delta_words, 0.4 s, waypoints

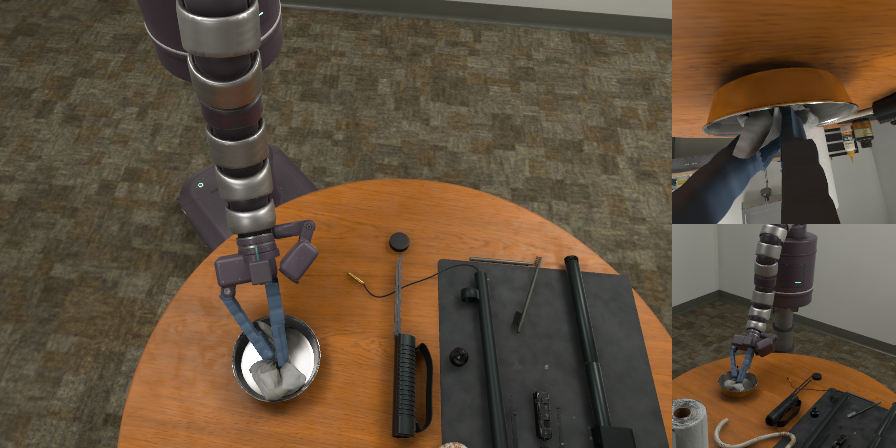R -90 828 236, 17 56 -81, 98 -1 21, 2. Camera 873, 1 86 52, 100 -1 0

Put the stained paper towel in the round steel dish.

R right 0 tipaway 0 open 18
